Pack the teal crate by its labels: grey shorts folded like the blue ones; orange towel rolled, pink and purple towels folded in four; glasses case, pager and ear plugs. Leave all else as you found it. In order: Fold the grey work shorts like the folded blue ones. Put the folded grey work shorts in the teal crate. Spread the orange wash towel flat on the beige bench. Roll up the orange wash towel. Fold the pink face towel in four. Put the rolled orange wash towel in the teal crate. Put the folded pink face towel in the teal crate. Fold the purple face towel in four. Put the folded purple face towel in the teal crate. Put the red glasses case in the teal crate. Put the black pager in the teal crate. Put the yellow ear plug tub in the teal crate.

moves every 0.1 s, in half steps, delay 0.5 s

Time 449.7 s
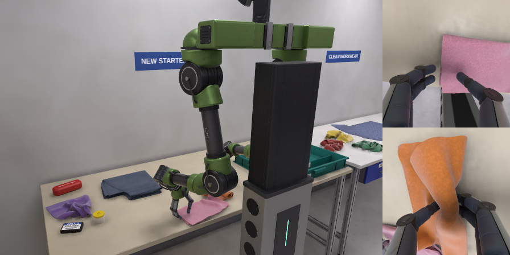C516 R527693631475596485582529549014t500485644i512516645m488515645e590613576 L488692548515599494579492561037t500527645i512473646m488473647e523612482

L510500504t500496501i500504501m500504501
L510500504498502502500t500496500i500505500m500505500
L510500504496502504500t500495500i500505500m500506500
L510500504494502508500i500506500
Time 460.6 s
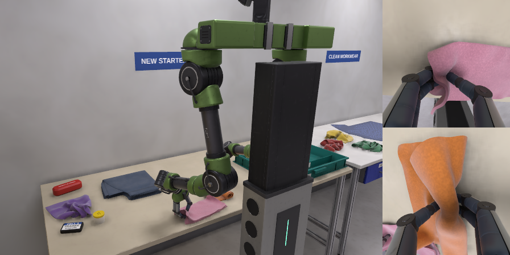C516 R527693631475596485582529549014t500485644i512516645m488515645e590613576 L488694553516599503576486563002t500509642i512489645m488490645e523612483

L518466513485500516500
L522466515488500514500t500487494
L524466515490500512500
L524466515490500512500
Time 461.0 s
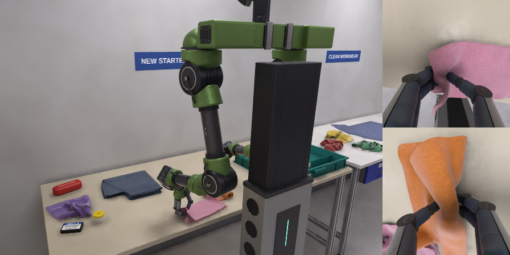C516 R527693632475596485582529549014t500485644i512516645m488515645e590613576 L489691553510599496577495564002t500509642i512490645m488490645e522612480

L526466515490500512500t500487494
L525470517492498512500
L527476517494498510500i500514494m500513494
L529478519496498510500
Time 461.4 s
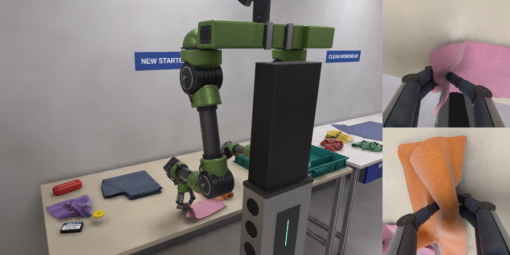C516 R527693631475596485582529549014t500485644i512516645m488515645e590613576 L491686555501599487577507564002t500508642i512489645m488490645e519612477

L529480519498498510500
L529480519498500510500t500487494
L527482517498500510500
L522486513
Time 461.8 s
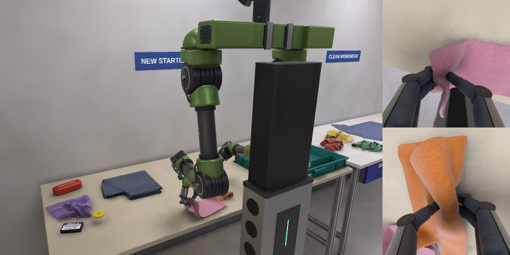C516 R527693632475596485582529549014t500485644i512516645m488515645e590613576 L496680558494598481576517563001t500508642i512489646m488489645e513612476

hold
hold
hold
hold
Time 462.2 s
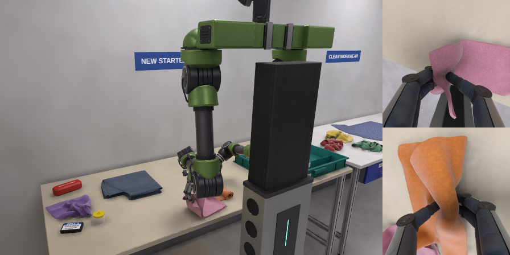C516 R527693632475596485582529549014t500485644i512516645m488515645e590613576 L499678561489597480574522563001t500508642i512489646m488489645e511612476

hold
hold
hold
hold
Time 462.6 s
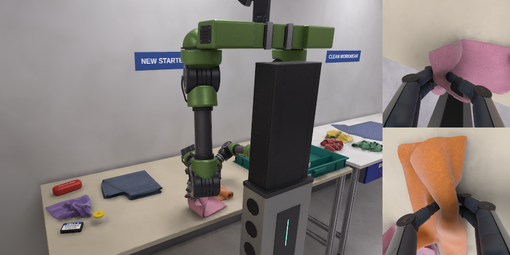C516 R527693632475596485582529549014t500485644i512516645m488515645e590613576 L501676562487597479574524563001t500508642i512489646m488489645e509613477

hold
hold
hold
hold
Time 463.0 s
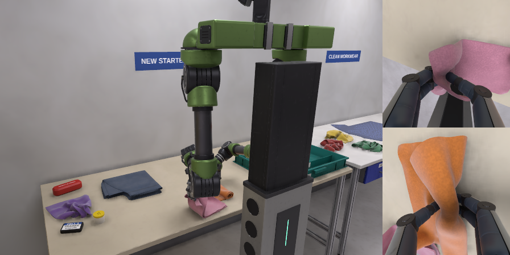C516 R527693632475596485582529549014t500485644i512516645m488515645e590613576 L501676562487597479574524563001t500508642i512489646m488489645e509613477

L514498506498498504500
L526498515496498508500
L533496523494498510500
L537496525494500510500
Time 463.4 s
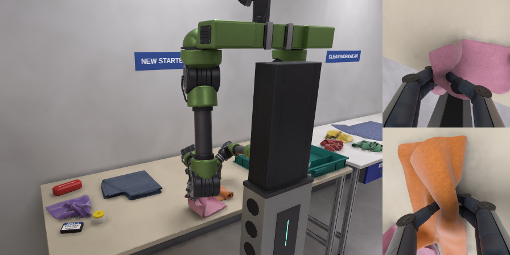C516 R527693632475596485582529549014t500485644i512516645m488515645e590613576 L501676562487597479574524563001t500508642i512489646m488489645e509613477

L539496525494498510500
L539498523494498510500
L539502523494500510500
L539506523494500510500
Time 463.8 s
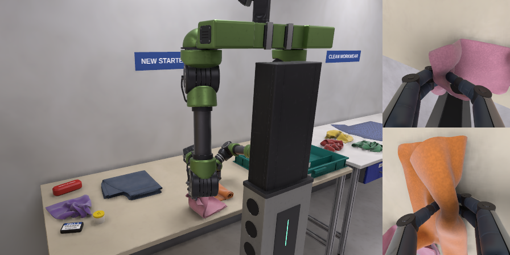C516 R527693631475596485582529549014t500485644i512516645m488515645e590613576 L503676563485596478573526563001t500507642i512489646m488489645e507613478

L539508525494500508500
L539510525494500508500
L539510525494500510500
L539512525494500510500
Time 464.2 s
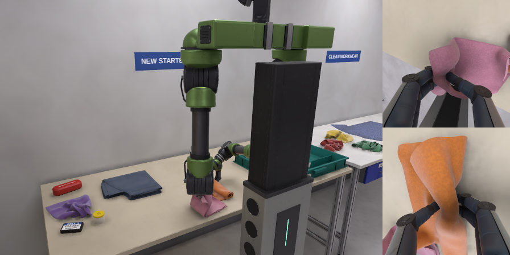C516 R527693632475596485582529549014t500485644i512516645m488515645e590613576 L509676568479594474571533563001t500507642i512489646m488489645e505614484

L535516521496500510500
L531518519498500510500
L529522517498500510500
L527522517498500508500
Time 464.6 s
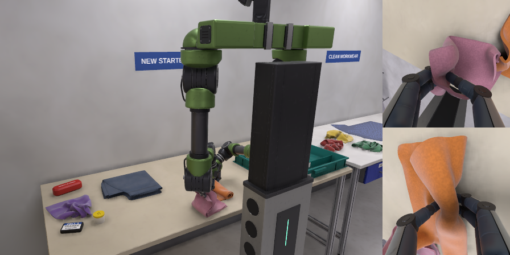C516 R527693632475596485582529549014t500485644i512516645m488515645e591613576 L515677572474592470569539561001t500507642i512489646m488489645e504615491

L527522519498500508500
L527524517496500508500
L526526515496500508500
L524530513496500508500
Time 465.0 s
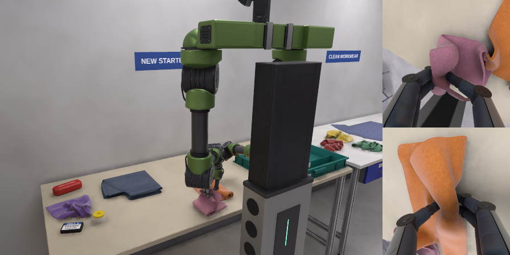C516 R527693632475596485582529549014t500485644i512516645m488515645e591613576 L521681576468589468566545560001t500507642i512489646m488489645e505616500

L522532513496500508500
L520530513496502506500
L514522508496500504500
L508512504498500502500
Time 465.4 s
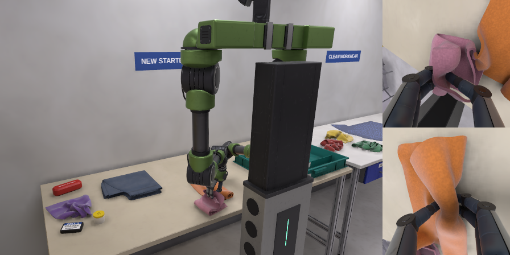C516 R527693632475596485582529549014t500485644i512516645m488515645e591613576 L525684578464587466564549559001t500507642i512489646m488489645e507615505

hold
hold
hold
L500498498508500490500t500489495i500513494m500512495
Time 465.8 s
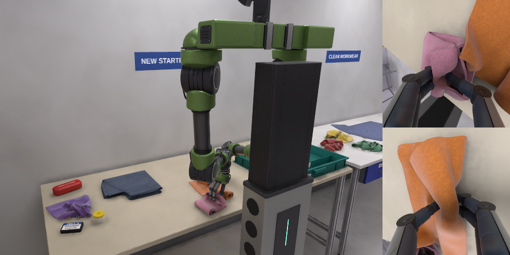C516 R527693632475596485582529549014t500485644i512516645m488515645e591613576 L528689581461584464562554557001t500507642i512489646m488489645e509615511

L500498498517500483500t500490496i500512495m500511496
L500498498523500477500t500495498i500508496m500507497
L500496498525500473500t500504501i500500499m500499499
L500496498527500473500t500512503i500493500m500492500
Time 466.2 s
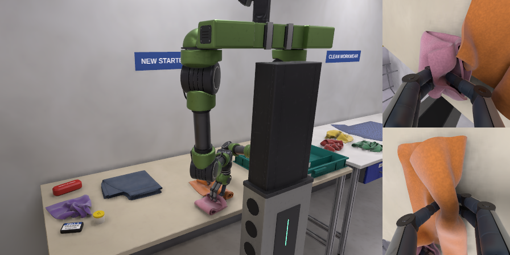C516 R527693632475596485582529549014t500485644i512516645m488515645e591613576 L529690581460584463562554557001t500507642i512489646m488489645e510615513

L500496498527500473500t500511503i500494501m500493501
L500496496527500473500t500515503i500488501m500489501
L500496496525500473500t500507501i500494501m500494501
L498496496525500473500t500507500i500492500m500492500
